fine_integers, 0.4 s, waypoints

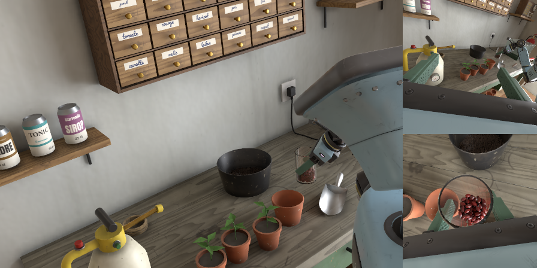R 181 -620 158, 65 -23 -73, -31 -95 3, 63. L 402 93 363, 16 -99 -7, -99 -16 -1, 110. Camera 196 547 835, 23 -88 -42, -97 -19 -13
18094,-61988,15774,27613,-4261,10896,6346,40180,9301,36340,13763,-11848,12923,11000

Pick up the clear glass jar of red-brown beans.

21122,-62834,15542,27065,2348,9040,5214,40185,9308,36341,13761,-11847,12922,11000
